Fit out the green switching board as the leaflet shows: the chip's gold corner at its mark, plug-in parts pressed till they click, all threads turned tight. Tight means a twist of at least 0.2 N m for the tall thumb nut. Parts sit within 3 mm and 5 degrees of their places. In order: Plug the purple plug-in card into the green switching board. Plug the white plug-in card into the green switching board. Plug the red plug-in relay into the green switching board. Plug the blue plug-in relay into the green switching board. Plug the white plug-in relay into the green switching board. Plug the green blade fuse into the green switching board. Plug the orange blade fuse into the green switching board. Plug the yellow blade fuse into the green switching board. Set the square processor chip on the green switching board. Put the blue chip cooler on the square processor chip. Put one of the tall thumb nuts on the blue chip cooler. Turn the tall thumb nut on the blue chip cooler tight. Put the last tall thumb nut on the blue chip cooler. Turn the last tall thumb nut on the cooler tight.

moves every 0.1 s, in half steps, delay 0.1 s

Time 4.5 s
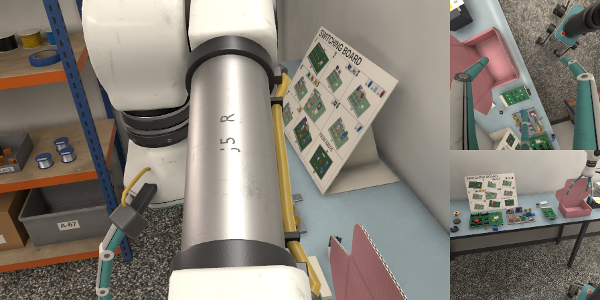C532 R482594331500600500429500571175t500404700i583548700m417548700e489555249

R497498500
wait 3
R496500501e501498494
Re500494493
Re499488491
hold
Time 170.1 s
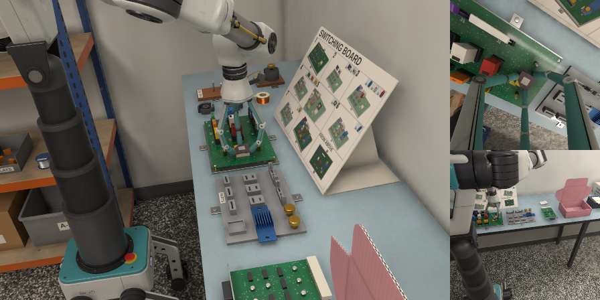C532 R497648489500600499513499401038t500478699i524513699m477513699e469528420

Rt500499500i501501500m499500500
Rt500498500i501501500m499501500
Rt500497500i501501500m498501500
Rt500493500i504503500m495503500
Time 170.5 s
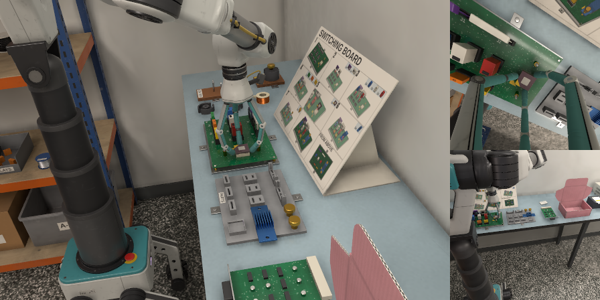C532 R497648489500600499513499401042t500475699i526515700m475514699e469528420

Rt500493501i505503500
Rt500495501i502501500m498502500
hold
R498498501t500499500
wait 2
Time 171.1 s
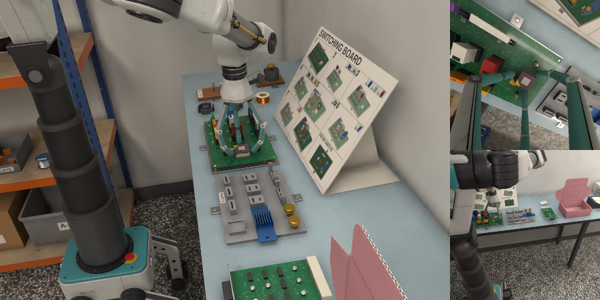C532 R497648489500600499513499401054t500467700i529517700m471517699e469528420

R498494501
R498488501
R498478501
R498474501
R498478501
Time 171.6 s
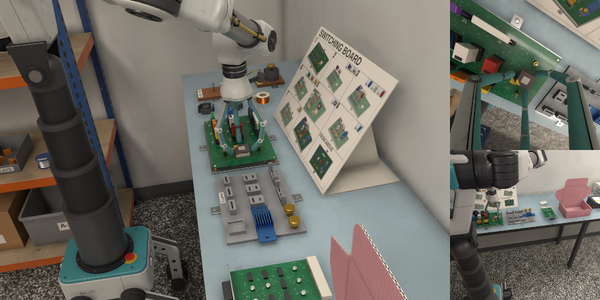C532 R497646489500600499513499401054t500467700i529517700m471517699e468527419

hold
hold
Rt500503500i497498500m502499500
Rt500505500i496497500m504498500
Rt500505500i496497500m504498500
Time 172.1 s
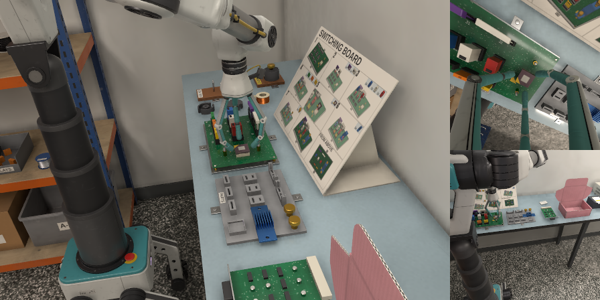C532 R497645489500600499513499401050t500469700i527516700m472516699e468526418

Rt500505500i495498500m504497500
Rt500505500i495498500m504497500
Rt500505500i495498500m504498500
Rt500505500i496497500m504498500
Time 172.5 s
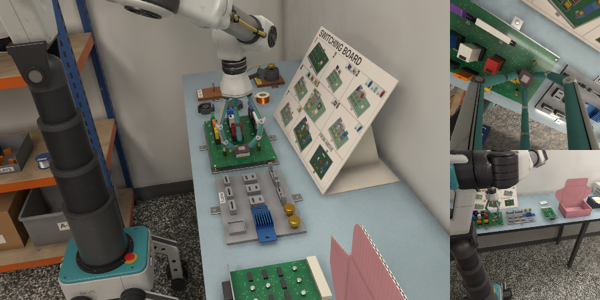C532 R497645489500600499513499401038t500475700i522513700m477513699e468526418

Rt500505500i496497500m504498500
Rt500505500i496497500m504498500
R498498501t500505500i496498500m504498500
Rt500505500i496498500m504498500
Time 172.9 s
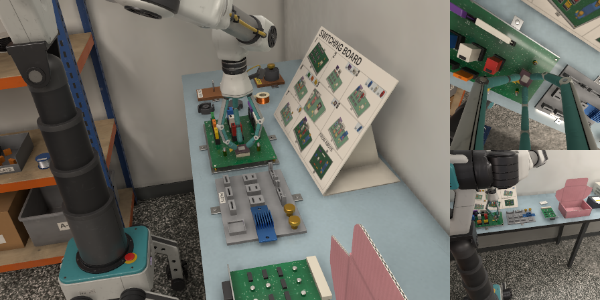C532 R497645489500600499513499401024t500483700i516509699m483510699e468526418

Rt500505500i496498500m504498500
Rt500505500i496498500m504498500
Rt500505500i496498500m504498500
Rt500505500i496497500m504497500
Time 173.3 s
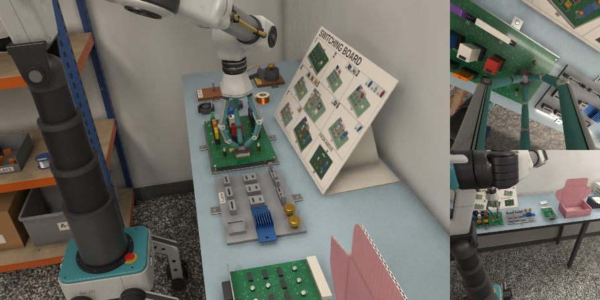C532 R497645489500600499513499401014t500489700i512507699m487508699e468526418

Rt500505500i496497500m504497500
Rt500505500i496497500m504497500
Rt500504500i495498500m504498500
Ri495497500m504498500
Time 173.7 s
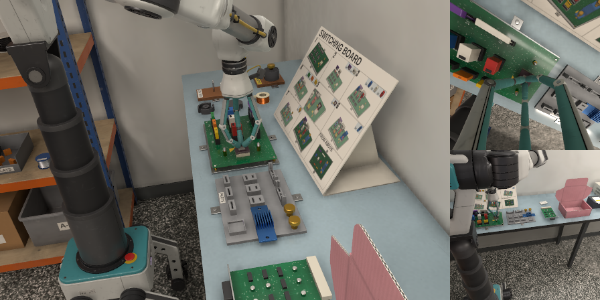C532 R497645489500600499513499401002t500495700i507504700m492504699e468526418

Rm505497500
Rt500504499i496497498m503498499
Rt500506497i493495496m506496497
Rt500506498i493496497
Rt500506498i492495497
Rt500506498
R498500501
R497506500
R497510500i493496497
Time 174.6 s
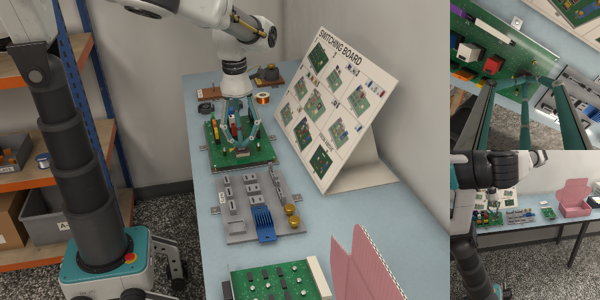C532 R497645489500600499513499401000t500496700i505503700m494503700e468526418

R496512501
R497512502t500505498
R497514502t500508497i489493496m510494496
R498518501t500516493i480487490m519488491
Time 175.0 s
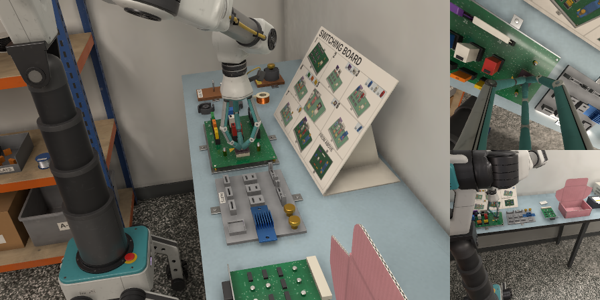C532 R497646489501600499513499401000t500497700i505504700m494504700e468527419

R498520501t500522490i473483485m526484486
R497522500
hold
Ri474482487
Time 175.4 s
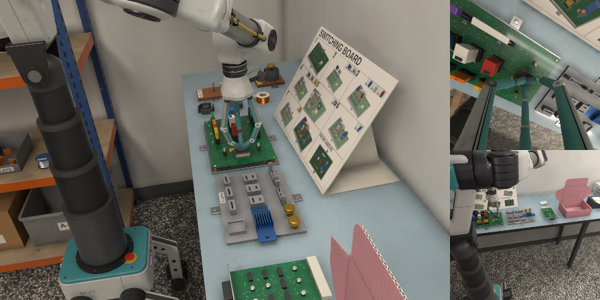C532 R498647489501600499513499401000t500498699i503505699m495504699e468527419

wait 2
R496512501
R496506501
R496500501
R494492499t500520491i475483487
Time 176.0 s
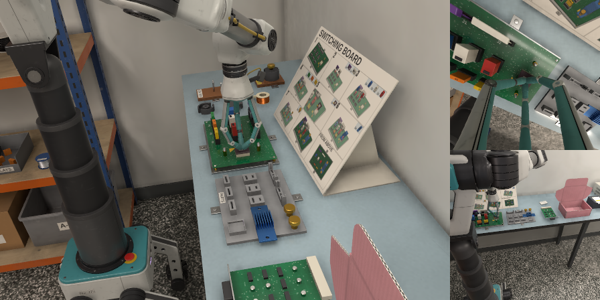C532 R498646489501600499513499401000t500498699i503504699m495504699e468527419

R494478499t500508495i486490492m514491492
R495464493t500485500i509503499m492504499
R502458474t500470501i524512500m477513501
R505462448t500472502i525514502m476514502
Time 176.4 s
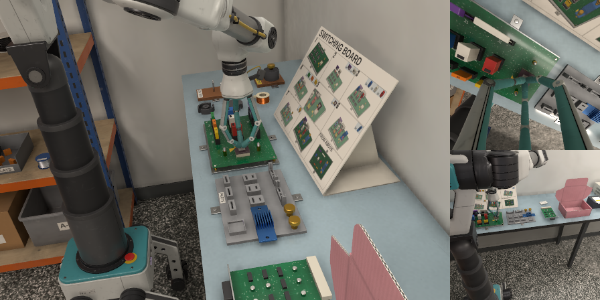C532 R497644488500600499513499401000t500494698i505503698m494503697e468526418

R511472414e464474430
R514480390m494503500
R514490373
R517492367
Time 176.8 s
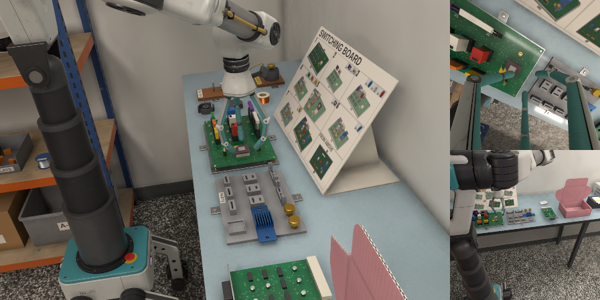C532 R499639476501600499513499401055t500466700i529517700m471517699e463522408

R517496364
R517498364500500500500
R516498365e439496437
R516498365e441494444
